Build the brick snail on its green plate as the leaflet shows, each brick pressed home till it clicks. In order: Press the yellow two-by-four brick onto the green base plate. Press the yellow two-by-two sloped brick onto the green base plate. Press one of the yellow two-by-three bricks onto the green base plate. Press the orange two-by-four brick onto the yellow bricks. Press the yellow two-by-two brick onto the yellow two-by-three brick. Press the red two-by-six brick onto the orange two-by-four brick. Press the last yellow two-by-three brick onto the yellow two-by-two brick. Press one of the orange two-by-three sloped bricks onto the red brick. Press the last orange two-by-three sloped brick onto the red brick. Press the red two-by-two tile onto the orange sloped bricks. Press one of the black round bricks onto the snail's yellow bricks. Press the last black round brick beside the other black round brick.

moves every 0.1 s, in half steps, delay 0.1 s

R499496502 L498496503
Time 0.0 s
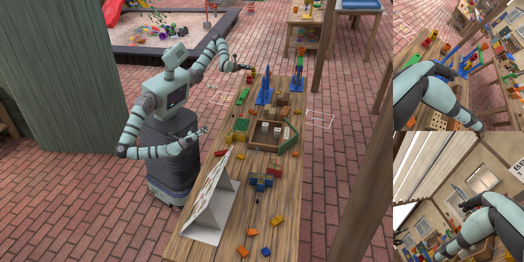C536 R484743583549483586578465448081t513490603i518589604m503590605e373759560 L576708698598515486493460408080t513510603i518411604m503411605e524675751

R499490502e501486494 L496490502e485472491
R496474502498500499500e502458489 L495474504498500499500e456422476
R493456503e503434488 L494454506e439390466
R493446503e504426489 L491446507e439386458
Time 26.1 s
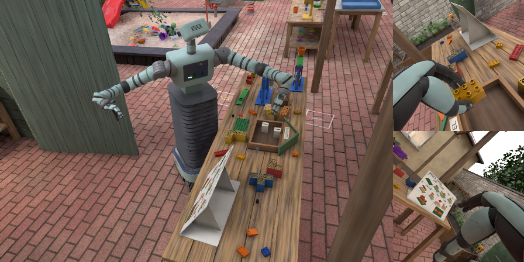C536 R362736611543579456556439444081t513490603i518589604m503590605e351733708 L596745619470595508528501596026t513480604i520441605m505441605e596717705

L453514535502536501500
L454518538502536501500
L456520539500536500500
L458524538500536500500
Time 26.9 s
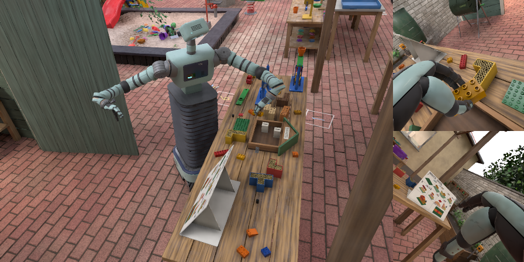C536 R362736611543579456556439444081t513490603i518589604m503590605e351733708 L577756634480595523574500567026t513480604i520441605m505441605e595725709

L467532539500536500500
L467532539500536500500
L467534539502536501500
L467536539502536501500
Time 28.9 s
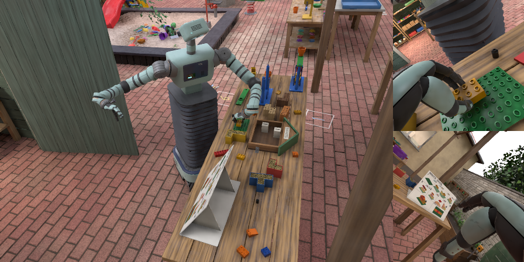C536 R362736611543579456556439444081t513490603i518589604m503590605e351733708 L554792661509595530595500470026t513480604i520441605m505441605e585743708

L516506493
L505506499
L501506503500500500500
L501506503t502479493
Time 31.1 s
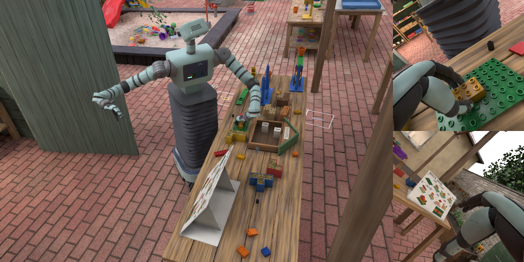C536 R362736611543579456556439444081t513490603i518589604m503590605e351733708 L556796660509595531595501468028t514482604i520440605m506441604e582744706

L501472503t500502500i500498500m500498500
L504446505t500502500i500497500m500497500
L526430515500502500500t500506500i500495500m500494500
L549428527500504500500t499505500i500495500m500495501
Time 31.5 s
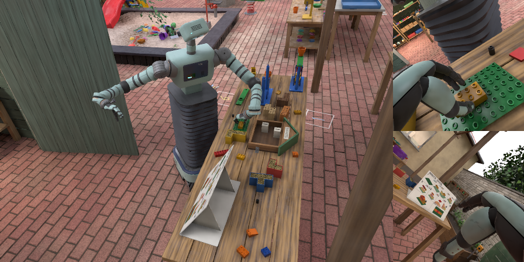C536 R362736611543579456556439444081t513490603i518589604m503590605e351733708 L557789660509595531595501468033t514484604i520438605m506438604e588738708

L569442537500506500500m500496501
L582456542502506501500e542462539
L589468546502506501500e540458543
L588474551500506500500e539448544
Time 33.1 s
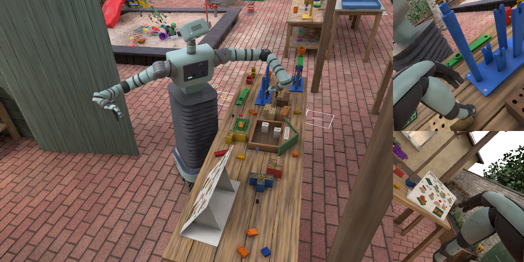C536 R363736611543579456556439444081t513490603i518589604m503590605e351733708 L623772715514595528588501452042t513488604i520434605m506433605e608705752

L556502590501506498500
L551504589498506499500
L546508593498506499500
L539510598501506498500
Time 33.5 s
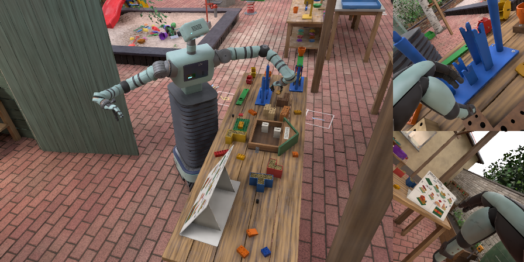C536 R363736611543579456556439444081t513490603i518589604m503590605e351733708 L635773735515595526586500449042t513488604i520434605m506433605e607702762

L529512599501506498500
L523516598500506500500
L519522593500506500500
L517526585
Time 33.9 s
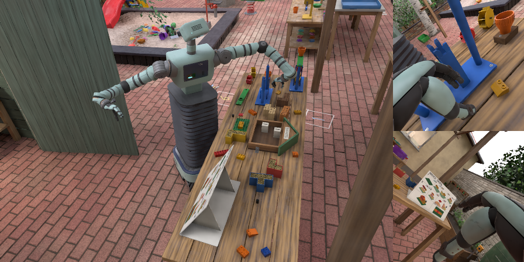C536 R363736611543579456556439444081t513490603i518589604m503590605e351733708 L641777757516595526584500445042t513488604i520434605m506433605e605698769

L512532561500504500500
L508534537
L504522516
hold
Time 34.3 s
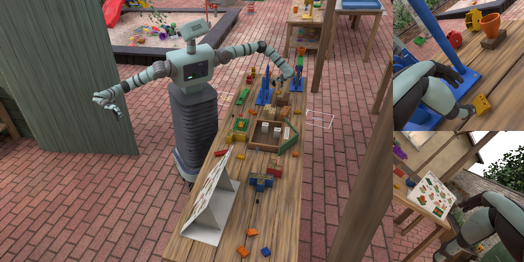C536 R363736612543579456556439444081t513490603i518589604m503590605e351733708 L644784769517595525582501443042t513488604i520434605m506433605e605701771

hold
hold
hold
hold
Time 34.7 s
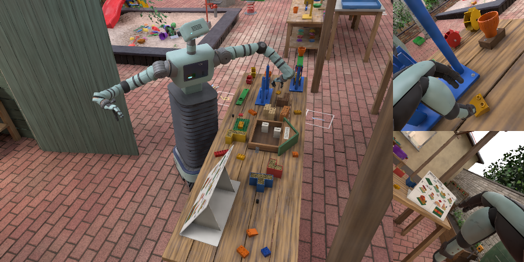C536 R363736611543579456556439444081t513490603i518589604m503590605e351733708 L644785769517595526582501443042t513488604i520434605m506433605e605701771

hold
L500498500
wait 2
L503516502498504499500
L507536504498508499500
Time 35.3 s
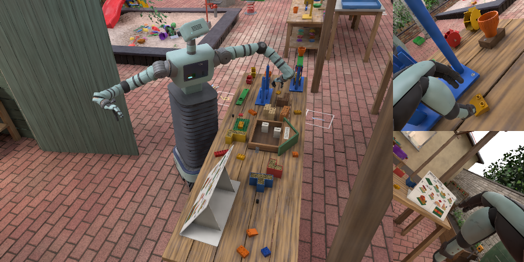C536 R363736611543579456556439444081t513490603i518589604m503590605e351733708 L644786768517595525582500442042t513488604i520434605m506433605e605703771

L508538507501508498500
L508532507501506498500t500499500
L505526508500504500500t500495500i500502500m500502500
L503520507t500497500
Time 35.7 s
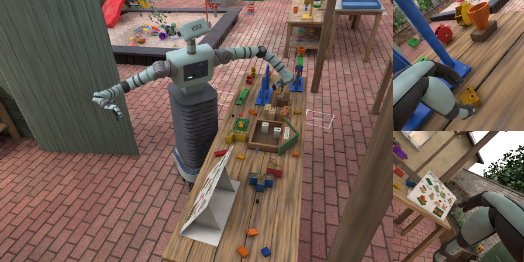C536 R363736611543579456556439444081t513490603i518589604m503590605e351733708 L646795770519595524579500439041t513487604i520434605m506433605e605711770

L502512504t500495500i500507500m500507500
L501506503i500505500m500505500
Lt500496500m500505500
Lt500497500i500504500m500505500
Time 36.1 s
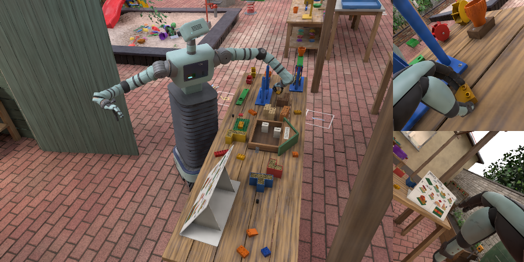C536 R363736611543579456556439444081t513490603i518589604m503590605e351733708 L647797770519595524579500438031t513483604i520439605m506439605e604713769

Lt500497500
Lt500497500i499501500m500502499
Lt501488497i499504499m500504498
Lt501480494i499507498m499508496
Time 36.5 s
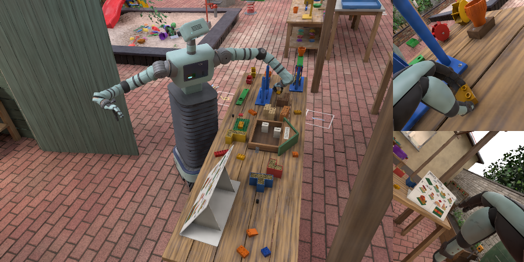C536 R363736611543579456556439444081t513490603i518589604m503590605e351733708 L647797770519595524579500438028t513482604i520441605m506441605e604713769

L499494502t501480494i499508498
L498470499t501480495i499510498m499511497
L496446491i499511498
L491436464500496500500
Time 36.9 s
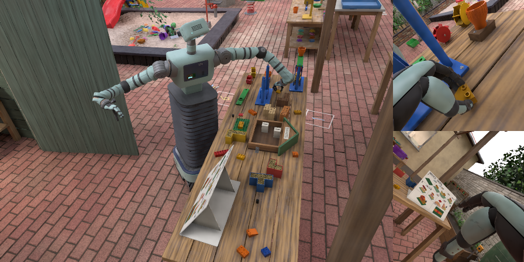C536 R363736611543579456556439444081t513490603i518589604m503590605e351733708 L646791769519595524579500438026t513480604i520441605m505441605e605707770

L485436435500494500500
L481444416500494500500
L478454405499494502500
L474462403499494502500
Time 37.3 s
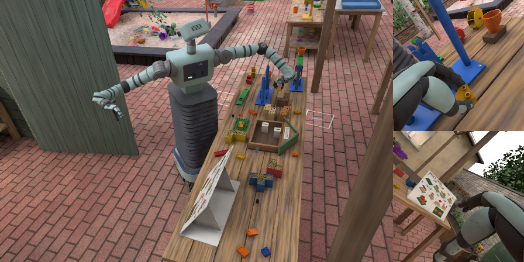C536 R363736611543579456556439444081t513490603i518589604m503590605e351733708 L642779752518595525581500442026t513481604i520442605m505442605e606702766

L469468404500494500500
L463474406500494500500t501481495i499509498m500509497
L456478406500494500500
L450482409499492502500
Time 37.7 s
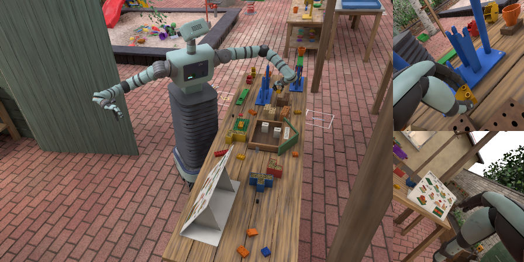C536 R363736611543579456556439444081t513490603i518589604m503590605e351733708 L635774730518595526584500445026t513481604i520442605m505442605e608704757

L446486411499492502500t501482495
L442490414500494500500i499508498
L439494414500494500500
L437496415499492502500
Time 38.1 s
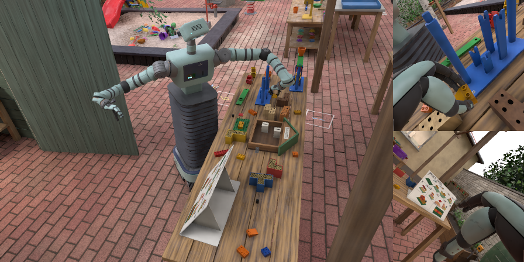C536 R363736611543579456556439444081t513490603i518589604m503590605e351733708 L622772710516595527586500450026t513481604i520442605m505442605e609707747

L435496419497492501500
L435496419498494499500
L435498419500494500500
L432498419499494502500
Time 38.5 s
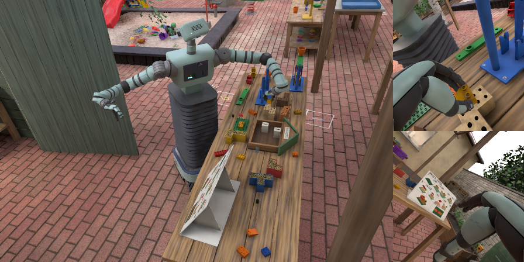C536 R362736611543579456556439444081t513490603i518589604m503590605e351733708 L607772691515595528589500454026t513481604i520442605m505442605e607711733

L430500423499494502500
L428502426500494500500
L427502428498492499500
L423504430497492501500
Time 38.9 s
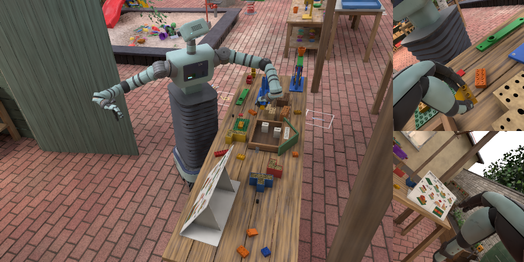C536 R362736611543579456556439444081t513490603i518589604m503590605e351733708 L591772674514595529591499458026t513481604i520442605m505442605e603715719

L420506435499494502500
L415508439499494502500
L415510444497494501500
L413514447498494499500
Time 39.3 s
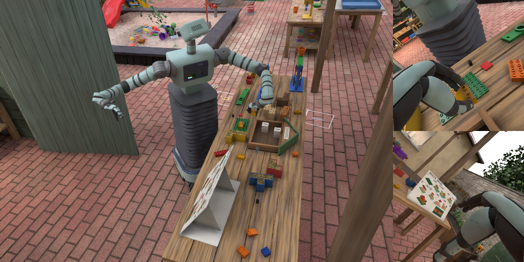C536 R362736611543579456556439444081t513490603i518589604m503590605e351733708 L572775659512595529593500463026t513481604i520442605m505442605e595719705

L412518452500494500500
L416526457499494502500
L428532461497494501500
L453540477497496501500
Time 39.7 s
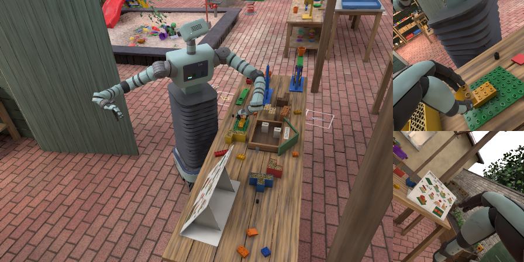C536 R362736611543579456556439444081t513490603i518589604m503590605e351733708 L554781649511595530594500467026t513481604i520442605m505442605e585725694

L481544493
L496528500497498501500
hold
hold
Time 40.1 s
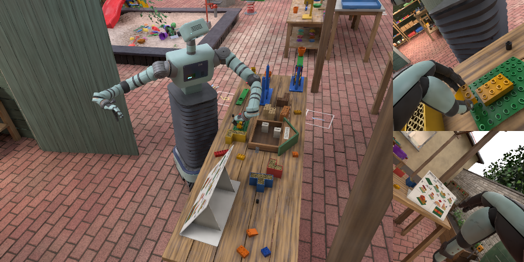C536 R362736611543579456556439444081t513490603i518589604m503590605e351733708 L551787647510595530595500468026t513481604i520442605m505442605e581730693

L502496504500500500500
hold
L501498503
L502502504502500501500
L506508506506500501500
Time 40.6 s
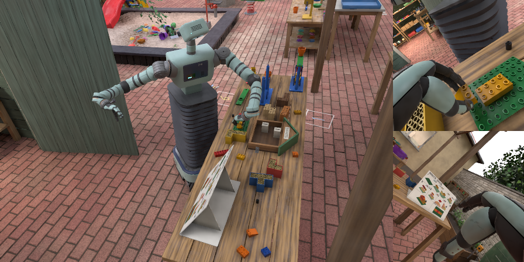C536 R362736611543579456556439444081t513490603i518589604m503590605e351733708 L551787648510595530595500468026t513481604i520442605m505442605e581730693

L504518505t500482495m500508497
L502524504
L501522505
L501514505
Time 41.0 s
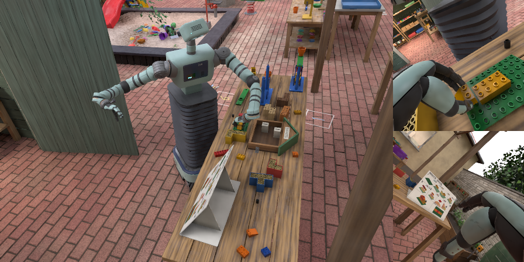C536 R362736611543579456556439444081t513490603i518589604m503590605e351733708 L552792648510594533595501468026t512480604i520442605m505441605e579732692

L501508505
L501506503
L501504503
hold
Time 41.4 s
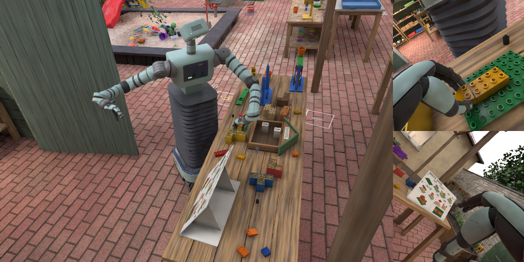C536 R362736611543579456556439444081t513490603i518589604m503590605e351733708 L552795649510594533595501468026t512480604i520442605m505441605e578733693

L501498503
Lt502481495i499509498m499510497
hold
L501504503
L501510503
L501516505
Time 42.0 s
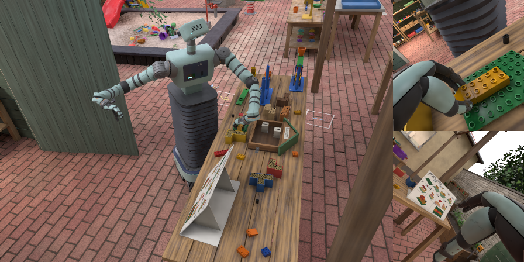C536 R362736611543579456556439444081t513490603i518589604m503590605e351733708 L552795649510594532595501468026t513480604i520442605m505441605e578734692

L501518505
L501514505
Lt502479494m500510497
Li499510497
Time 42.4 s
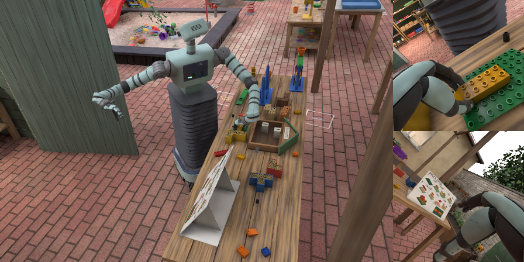C536 R362736611543579456556439444081t513490603i518589604m503590605e351733708 L552796649510594532595501468026t513481604i520442605m505442605e577734692

Lt502478493m500510496
Lt501483495i499507498m500508497
L501504503t500494499i500502500m500503500
L500498500t499500500i500499500m500499500
Lt500501500i500498500m499498500
L501494503t500501500i500498500m499498500
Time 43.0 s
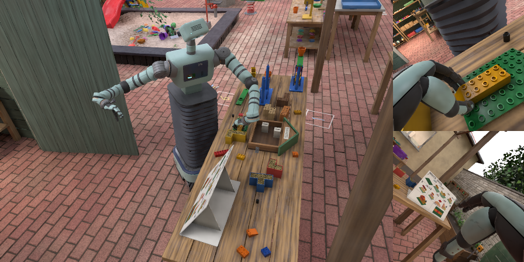C536 R362736611543579456556439444081t513490603i518589604m503590605e351733708 L552796648510594533595501468029t513483604i520441605m506441605e577734692

L501470503t500502500i500498500m500498500
L501442503499496502500t500503500i500497500m500497500
L500420504495486501500t500505500i500494500m500494500
L501408505492476502500t499504500i500494500
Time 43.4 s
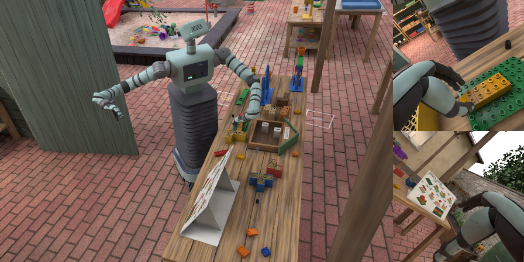C536 R362736611543579456555439444081t513490603i518589604m503590605e351733708 L551785648508595531596501473035t513485604i520437605m505437605e583729695

L506402506491468504500
L512402507488466504500m500498500
L536416517489466503500t500501500
L562436528490464501500
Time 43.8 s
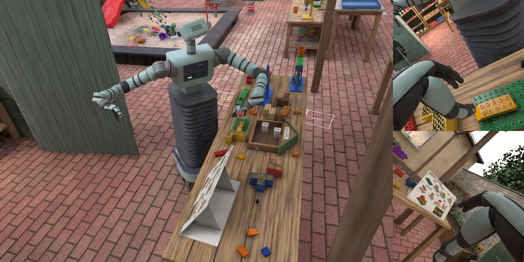C536 R362736611543579456555439444081t513490603i518589604m503590605e351733708 L555765650500597523600501497042t513488604i520433605m505433605e596720706

L581458537488464500500
L589476542488466500500
L592488541488468500500
L592492541489466498500
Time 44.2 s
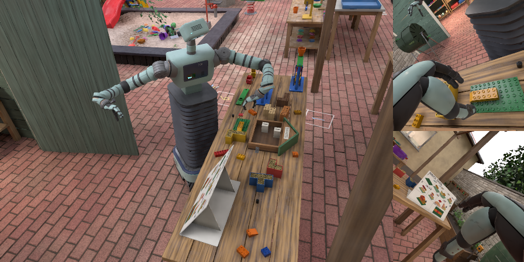C536 R362736611543579456556439444081t513490603i518589604m503590605e351733708 L574759658495599513597501524042t513488604i520433605m505433605e605715727

L592496541490466497500
L592498541490466494500
L592498541490466494500
L591498543490468494500
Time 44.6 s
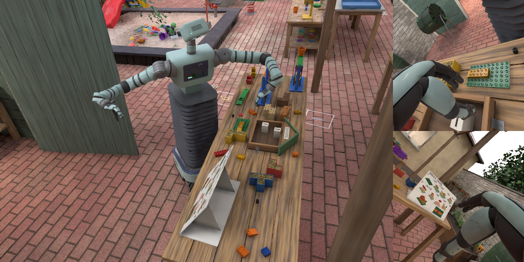C536 R362736611543579456556439444081t513490603i518589604m503590605e351733708 L594759666497600504587501548043t513488604i520433605m505433605e608710745

L589498542490468494500
L590498540491466492500
L590498540492466490500
L589498542492466490500
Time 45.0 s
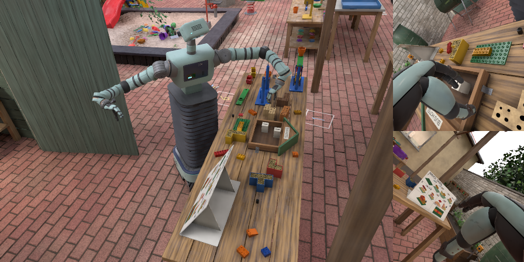C536 R363736611543579456556439444081t513490603i518589604m503590605e351733708 L615759675502600497572501569043t513488604i520433605m505433605e608703757

L587498541492466490500
L588498539493466489500
L590500540495466490500
L588502539495466490500
